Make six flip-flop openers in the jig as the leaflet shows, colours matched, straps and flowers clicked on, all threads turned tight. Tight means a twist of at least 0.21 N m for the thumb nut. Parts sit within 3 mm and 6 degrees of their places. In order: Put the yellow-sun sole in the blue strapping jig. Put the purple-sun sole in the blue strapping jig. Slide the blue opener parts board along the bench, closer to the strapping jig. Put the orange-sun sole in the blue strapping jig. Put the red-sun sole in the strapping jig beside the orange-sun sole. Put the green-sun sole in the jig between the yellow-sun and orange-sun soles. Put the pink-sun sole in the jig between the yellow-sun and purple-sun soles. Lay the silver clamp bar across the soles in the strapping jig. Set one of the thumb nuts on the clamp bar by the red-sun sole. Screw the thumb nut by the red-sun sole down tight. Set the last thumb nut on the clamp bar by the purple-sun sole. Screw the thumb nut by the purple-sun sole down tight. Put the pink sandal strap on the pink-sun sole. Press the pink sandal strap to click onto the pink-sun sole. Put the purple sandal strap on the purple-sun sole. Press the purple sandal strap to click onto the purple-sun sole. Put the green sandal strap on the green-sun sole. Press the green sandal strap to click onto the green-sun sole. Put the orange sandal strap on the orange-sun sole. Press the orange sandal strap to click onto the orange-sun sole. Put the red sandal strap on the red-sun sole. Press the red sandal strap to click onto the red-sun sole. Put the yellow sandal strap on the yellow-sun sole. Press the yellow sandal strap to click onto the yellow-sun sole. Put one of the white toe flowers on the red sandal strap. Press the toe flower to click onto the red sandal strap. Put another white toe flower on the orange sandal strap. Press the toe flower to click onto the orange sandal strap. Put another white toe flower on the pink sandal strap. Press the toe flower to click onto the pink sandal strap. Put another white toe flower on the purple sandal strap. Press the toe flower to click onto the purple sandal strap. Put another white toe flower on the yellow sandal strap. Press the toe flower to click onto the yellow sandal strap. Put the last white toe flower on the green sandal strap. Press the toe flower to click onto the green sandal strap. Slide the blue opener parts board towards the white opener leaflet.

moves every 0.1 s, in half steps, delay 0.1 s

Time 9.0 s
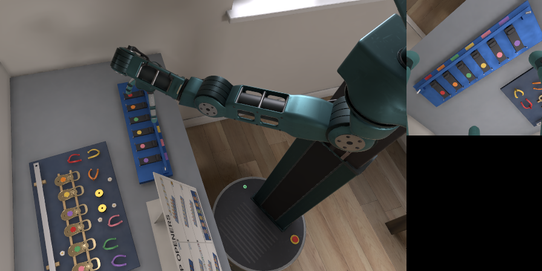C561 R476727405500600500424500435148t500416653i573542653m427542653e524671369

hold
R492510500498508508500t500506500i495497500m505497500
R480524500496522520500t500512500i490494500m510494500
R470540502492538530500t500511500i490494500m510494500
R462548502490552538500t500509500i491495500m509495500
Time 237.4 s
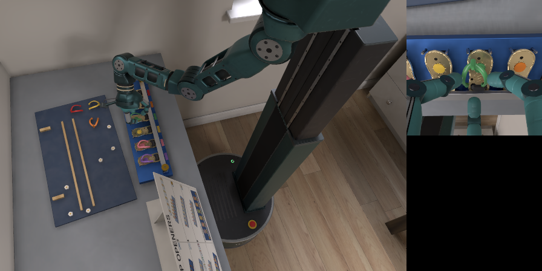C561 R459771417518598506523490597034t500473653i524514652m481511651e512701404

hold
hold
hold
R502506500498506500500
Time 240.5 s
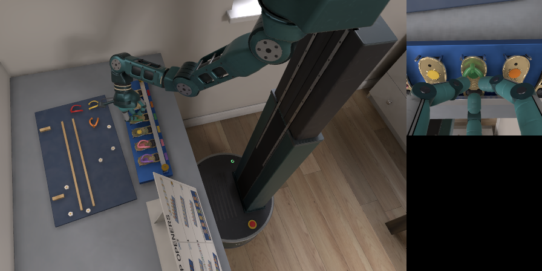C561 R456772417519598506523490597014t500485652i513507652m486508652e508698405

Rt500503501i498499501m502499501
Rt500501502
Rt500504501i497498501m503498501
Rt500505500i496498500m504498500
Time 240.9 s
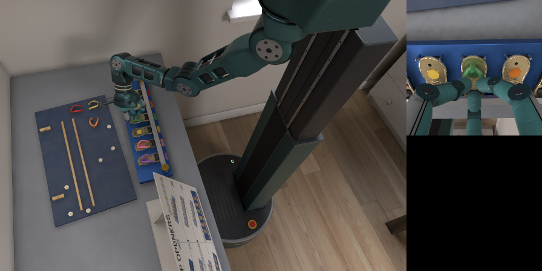C561 R456772417519598505523490597008t500488653i511506652m489506652e508698405

Rt500505500i496498500m504497500
Rt500506500i495497500m505497500
Rt500502499i497499499m503498499
R500508500t500506497i493496496m507496496
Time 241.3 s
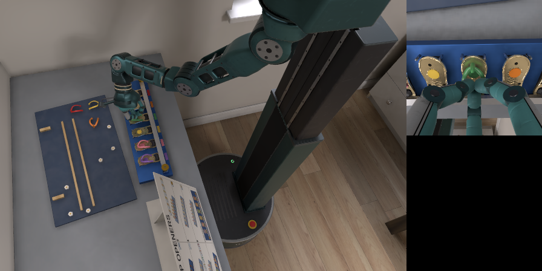C561 R456772417519598505523490597000t500492654i507504654m492504654e508698405

R500516500t500506497i493496496m507496496
R500520500
R500520500
R502524498t500514493i484491490m517490489
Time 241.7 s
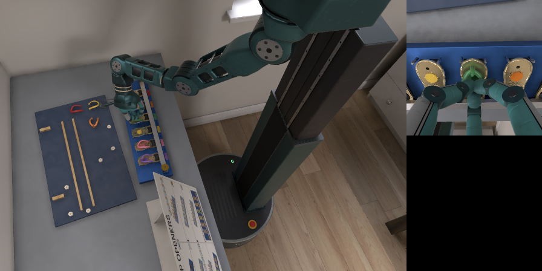C561 R456774417519598505523490597000t500493653i506503652m493504653e508698405

R502528498t500522486i474485480m527484479
Rt500526482i470483474m532482472
Rt500526482i471483475
Rm531482473
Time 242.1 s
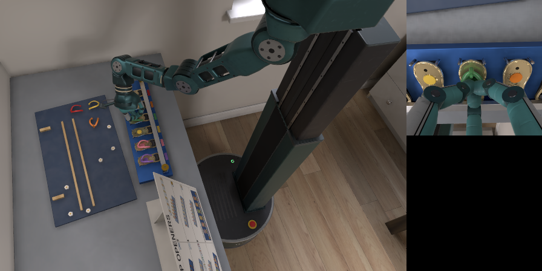C561 R456774418518598506523490597000t500494653i504503651m494503652e507697406

hold
R504522496t500525483i472484477m530483474
R502510496t500514489i483490486m519489483
R502492496t500491498i505503498m497502496
R500468498498496498500t500476500i521512502m480511500
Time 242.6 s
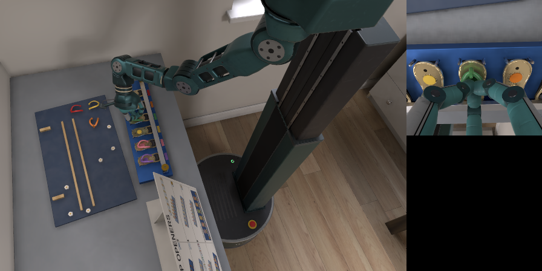C561 R456774418518598506523490597000t500494652i505503651m494503652e507697406

R494446500500488500500i522513503m479512502
R484452498502464504500t500483502i518510503
R472470498502438506500
R464486500502424506500
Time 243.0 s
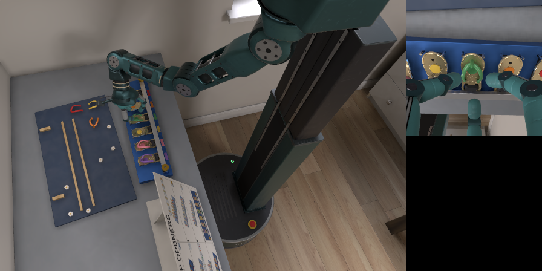C561 R455766417516598508511490599041t500471652i525514653m475514652e507698404

R460494500502422508500
R464496498502420508500
R468496498500420508500
R474498496500420508500
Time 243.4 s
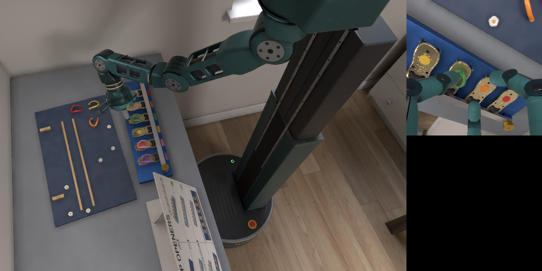C561 R446764418503599515457487590047t500468653i527516653m473516653e498691404

R476498498500422508500
R476496496498422506500
R476494498498420504500
R478492498498420504500
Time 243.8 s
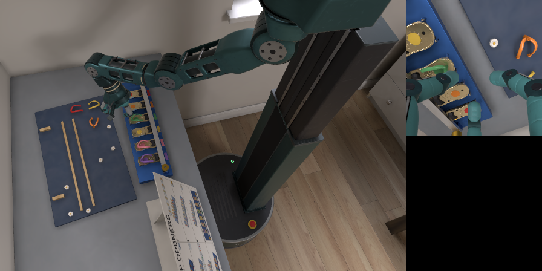C561 R441764417490599513416485552047t500468653i527516653m473516653e493686402

R482492496496420504500
R482488496496420504500
R482488496496420502500
R482488496496420502500
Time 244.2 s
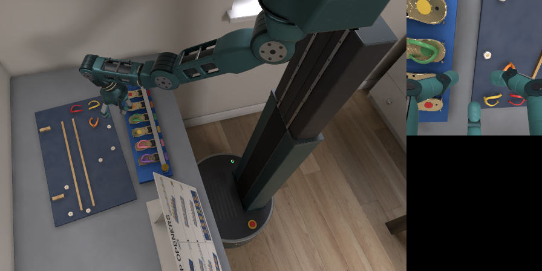C561 R436762416482598501402482498047t500468653i527516653m473516653e491684400

R480488496494420502500
R480488496494420502500
R480486498494420502500
R482486498494422502500
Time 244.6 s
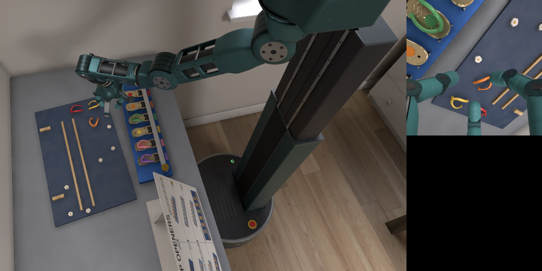C561 R432759415484598487419480445047t500468653i527516653m473516653e490683399

R480486498494422504500
R478488496494420506500
R478488496496420508500
R478488498496422508500
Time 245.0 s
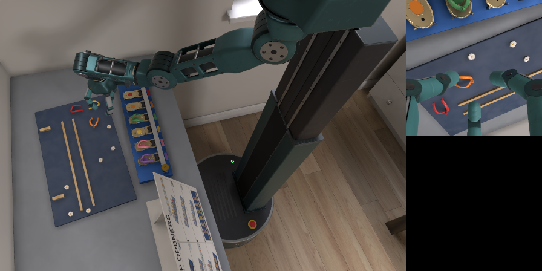C561 R428756414493597476463475411047t500468653i527516653m473516653e489682399

R478488498496422510500
R476488498498422512500
R474488496500422514500
R472488496502422516500
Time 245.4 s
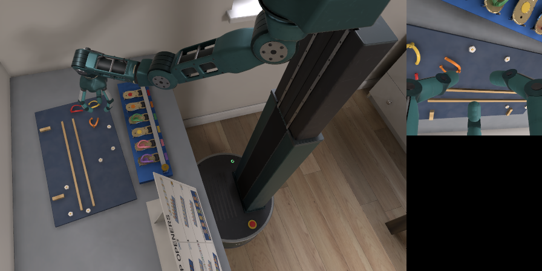C561 R424754413502596472519472406047t500468653i527516653m473516653e490683399

R470488498504424518500
R470490498506426520500
R468490498506432522500
R474492498506446520500
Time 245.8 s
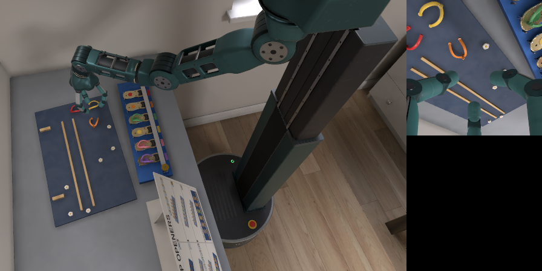C561 R417751413505597476569479431047t500468653i527516653m473516653e491684399

R480494500506462514500
R492498500504480508500
hold
hold
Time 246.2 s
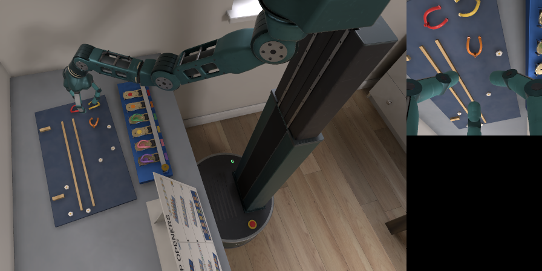C561 R413750413501598481588490454047t500468653i528516653m473516653e492685400

R500500500
hold
hold
R500508500e500508500
R500524500e500522500
